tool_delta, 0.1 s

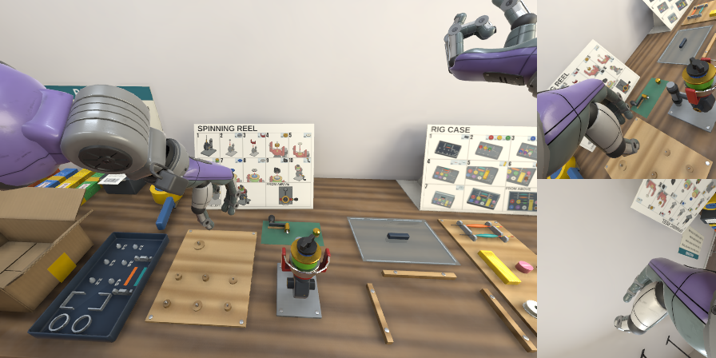R 317 -31 399, 0 -74 67, -60 54 59, 15, tips 15 26 125, 15 68 125, 6 44 75, -10 40 66. L -93 276 284, 0 100 0, -54 0 -84, 33, tips 15 -23 124, 24 -71 125, 6 -71 125, -10 -40 66. Base. Head 3 34. Camera 514, 0 56 83, 100 0 0

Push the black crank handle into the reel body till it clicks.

R540522481489542524500t500500500i500500500m500500500r500500499 L500500499500500500501t500499500m500500500r500500499 B500500500 E500500
